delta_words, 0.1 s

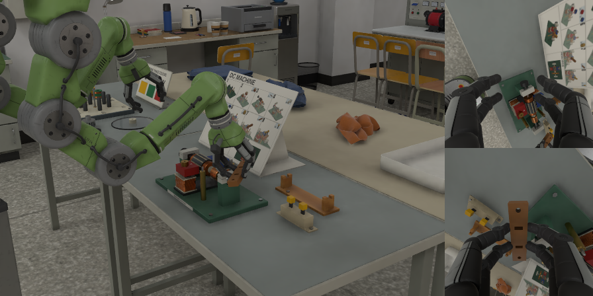R 33 548 1337, 29 94 17, -91 22 34, 21, tips 19 -19 146, 18 19 145, -18 19 145, -18 -19 146. L -239 431 1642, 32 91 26, 90 -38 21, 60, tips 19 38 147, 18 -38 146, -18 -38 146, -18 38 146. Base. Camera 1488, -1 34 94, 100 2 0

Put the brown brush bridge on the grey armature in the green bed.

R left 23 up 10 away 46 tipaway 3 cw 17 tipleft 6 close 15t500524489i500466483m500466482r500534482 L right 0 tipaway 0 open 1t500500500i500500500m500500500r500500500 B500500500
